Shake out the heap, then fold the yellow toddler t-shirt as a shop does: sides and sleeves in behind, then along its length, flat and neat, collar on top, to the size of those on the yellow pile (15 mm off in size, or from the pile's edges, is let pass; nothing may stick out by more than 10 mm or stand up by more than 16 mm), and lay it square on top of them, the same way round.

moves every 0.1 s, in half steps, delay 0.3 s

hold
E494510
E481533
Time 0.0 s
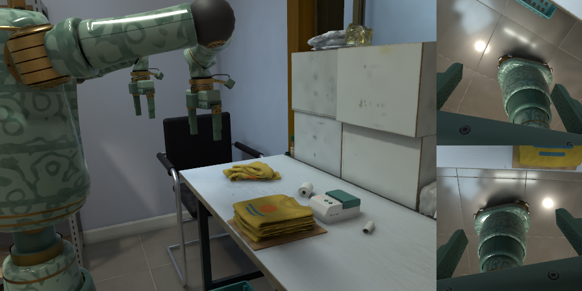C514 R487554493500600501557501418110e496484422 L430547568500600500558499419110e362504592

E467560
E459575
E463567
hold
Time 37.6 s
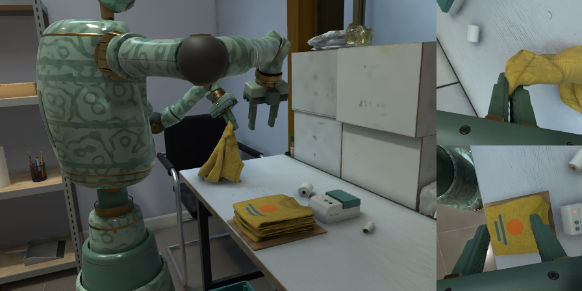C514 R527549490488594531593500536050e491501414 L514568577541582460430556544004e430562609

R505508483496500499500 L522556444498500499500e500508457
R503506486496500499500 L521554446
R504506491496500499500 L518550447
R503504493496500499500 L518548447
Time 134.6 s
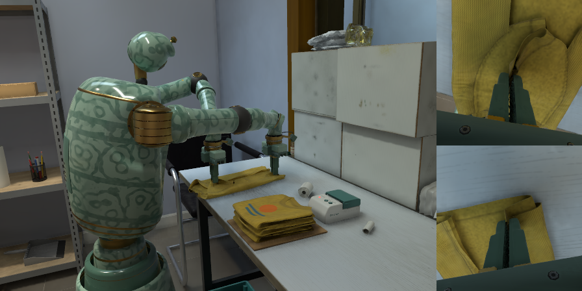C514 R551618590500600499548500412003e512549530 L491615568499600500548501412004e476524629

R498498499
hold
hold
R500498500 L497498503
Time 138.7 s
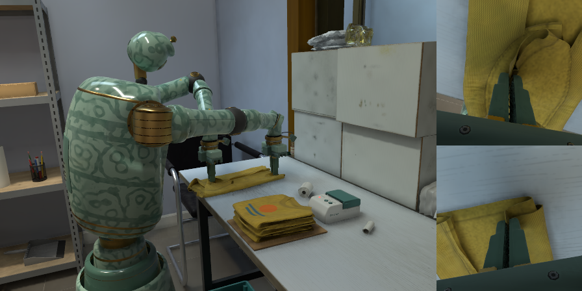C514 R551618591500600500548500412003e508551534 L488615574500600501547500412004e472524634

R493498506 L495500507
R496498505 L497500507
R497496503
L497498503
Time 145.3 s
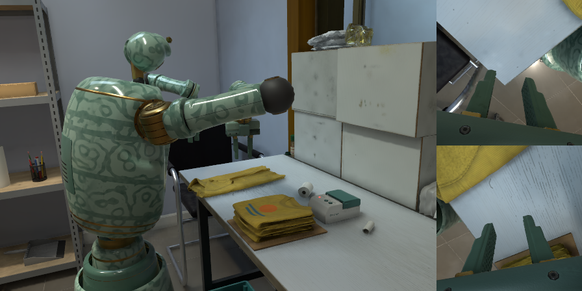C514 R518585542499600502599501512035e534525470 L471585620501600498442499419034e413521665

R550510551504478500500 L594510488496528495500
R548510550504478500500 L590512491498526495500
R546510549505478498500 L585514490498526495500
R543512547505478498500 L578512491498524495500
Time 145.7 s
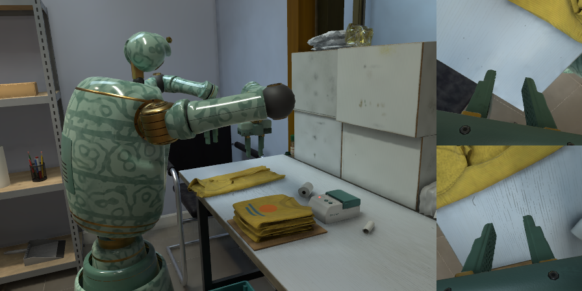C514 R529587552498600504596501528035e536530477 L491587617502600495427498432034e430524660

R538514546504480500500 L572514494497522496500
R536520545 L568520497499514497500
R536528547501498498500 L565530498
R535538552 L565540498
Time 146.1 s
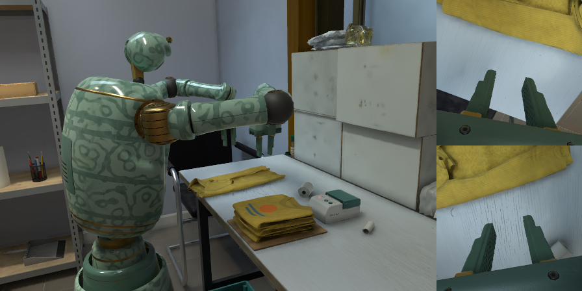C514 R539590563496600506590501544035e537535487 L510590615503600493415499447034e444529654

R535546556500500496500 L564548499
R534554558 L564554501503500499500
R532556557 L562556500503500499503
R527552550 L555552501
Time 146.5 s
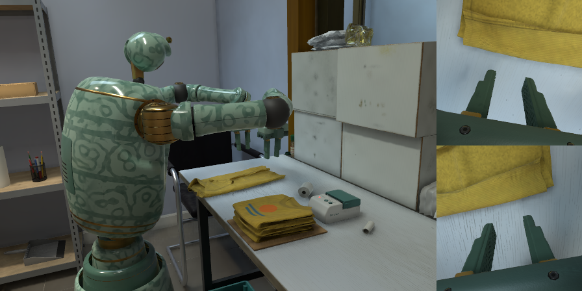C514 R547596573495600507588501548035e536540498 L524596614503600492412499452034e455535645

R522546542 L546546500
R516532532 L533534502
R511522522 L522522501
R505510512 L511510501
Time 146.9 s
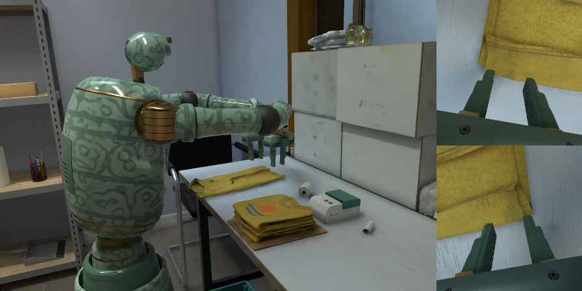C514 R553608585496600506587501549035e531548513 L537608614502600493412499452037e465545633

R501502503499500497500 L502502501503498499500
hold
hold
R498504499 L502504501
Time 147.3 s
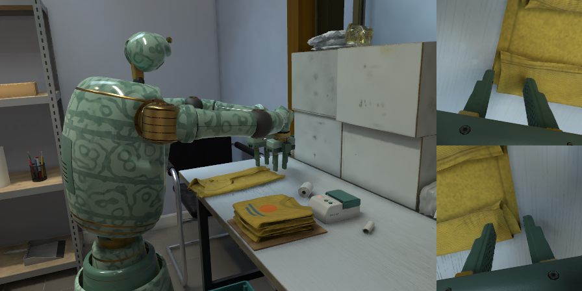C514 R556614590496600506587500548035e527551521 L542614614503600493412499452037e469549626

R498510499500502500503 L503510502
R497518498 L503516502
R497522498 L503520504
R497518498 L503518504501500498497
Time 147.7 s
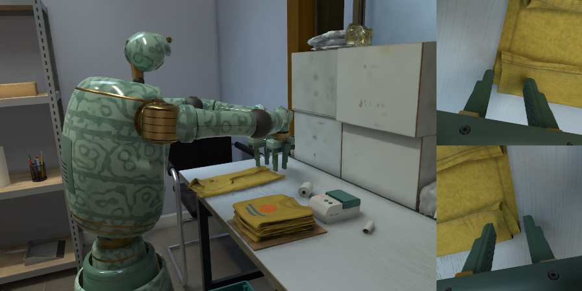C514 R556614590497600506587500549035e527551521 L543614614503600494413500451037e469549625

R498512499 L503512502499500497508
R498506499
L500502500500500500500
hold
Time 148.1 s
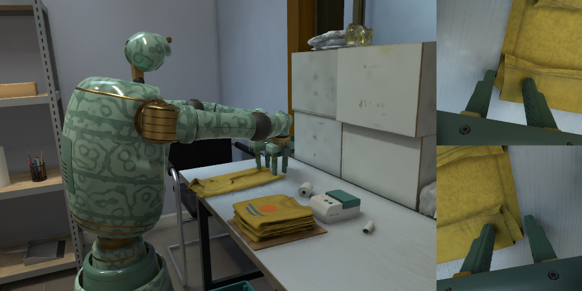C514 R555618589497600506588500548038e527554521 L543618615503600494413500452034e470552623

hold
hold
hold
R500500500
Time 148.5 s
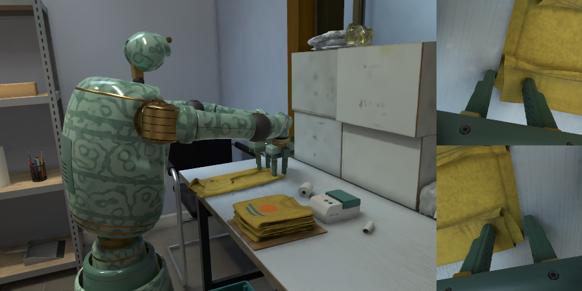C514 R555619589497600506588500548038e527554521 L544619615504600494413500451035e470552623

R500504500 L500502500
R498506499 L500504500
R498506499
R500506500
hold
R500506500 L500504500
